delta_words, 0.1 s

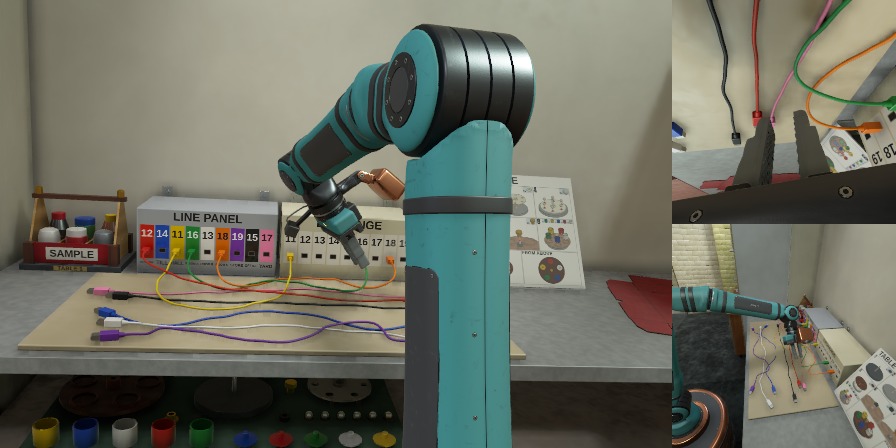R 66 288 1119, 52 82 23, -39 -1 92, 19. Camera 381, 1 19 98, 100 -6 0

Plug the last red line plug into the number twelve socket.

R right 64 down 13 near 6 cw 9
